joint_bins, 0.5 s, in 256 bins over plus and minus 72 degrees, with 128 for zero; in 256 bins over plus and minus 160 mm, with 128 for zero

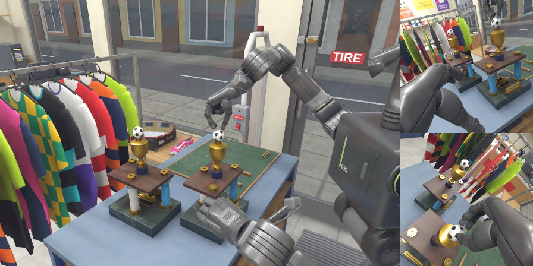R joints 136 25 -106 94 94 -91 86, 478 -109 1280, -1 0 -100, 91 -40 0, 14, tips 15 32 125, 24 61 126, 6 61 125, -10 40 66, -22 39 59. L joints 53 51 -32 97 109 -67 -12, 475 175 1138, -10 -56 -82, -64 67 -38, 96, tips 15 12 123, 21 -106 124, 4 -106 125, -13 -107 122, -28 -104 102. Torso joints 354. Base. Camera 563 691 1606, -3 -91 -40, -100 3 0

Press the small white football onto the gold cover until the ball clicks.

133 130 132 129 133 122 126 126 128 113 128 128 143 128 128 144 128 128 128 128 128 128 128 128 128 128 128 128 128 128 255 128 128 128 128 128 128 128 128 128 128 128 128 128 128 128 128 128 128 128
